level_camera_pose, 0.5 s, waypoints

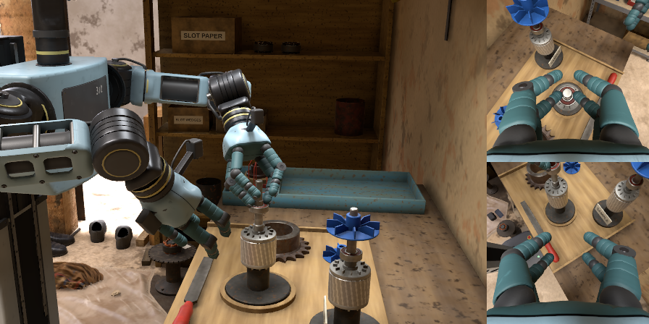R -60 337 745, 40 76 51, 78 0 -62, 45, tips 19 -31 131, 19 30 131, -19 31 131, -19 -31 130. L 32 329 900, 26 73 -63, -93 1 -38, 15, tips 18 16 131, 19 -15 131, -19 -16 131, -19 16 131. Camera 1346, 0 29 96, 100 0 0
R485584436540576551578500438045t500500500i500500500m500500500r500500500 L508582475526573437407501462015t500500500i500500500m500500500r500500500

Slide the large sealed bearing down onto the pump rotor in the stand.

R485584436540576551578500438046i500501500r500499500 L508591475526573437407500462016m500501501r500500501
